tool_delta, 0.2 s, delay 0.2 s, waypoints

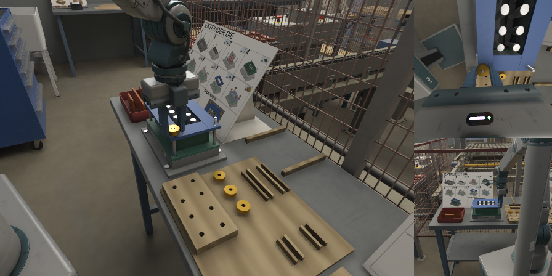R -67 307 475, 0 100 0, 84 0 54, 28. Base. Camera 427, 2 57 82, 100 -3 0

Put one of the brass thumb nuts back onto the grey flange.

R502501500500500563490 B500500500
